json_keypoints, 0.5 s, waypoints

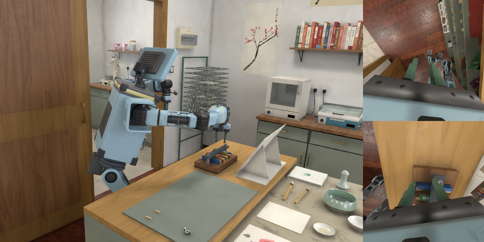R 610 -131 121, -1 0 -100, 81 -58 -1, 46. L 342 307 240, 0 0 -100, 1 -100 0, 30. Base. Camera -266 -1772 742, 32 91 -26, 94 -33 4
{"right": {"points": [610.9, -130.7, 241.2, 582.9, -111.8, 121.4, 636.4, -150.3, 121.0]}, "left": {"points": [341.7, 306.7, 360.5, 341.8, 282.0, 240.4, 341.4, 332.0, 240.6]}, "base": [0.0, 0.0, 0.000]}

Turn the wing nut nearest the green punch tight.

{"right": {"points": [619.5, -169.7, 241.3, 587.8, -157.8, 121.5, 649.3, -181.8, 121.1]}, "left": {"points": [342.1, 306.6, 360.4, 342.1, 281.9, 240.4, 341.7, 331.9, 240.5]}, "base": [0.1, 0.0, 0.000]}
